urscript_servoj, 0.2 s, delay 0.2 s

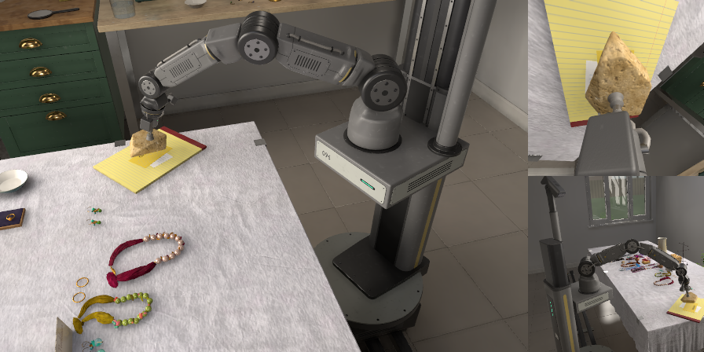R joints 35 63 -17 62 22 42 -94, 548 -465 83, 20 -19 -96, 60 -75 27, 0. Torso joints 460. Base. Camera 904 715 843, -43 -66 -62, -82 57 -2
servoj([0.6087, 1.0921, -0.2950, 1.0831, 0.3788, 0.7353, -1.6413])
rq_move(255)
set_torso([0.460])
set_base([0.000, 0.000, 0.0000])

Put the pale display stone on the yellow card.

servoj([0.6472, 1.2214, -0.3158, 0.8666, 0.3664, 0.9017, -1.5918])
set_base([0.000, 0.000, -0.0001])
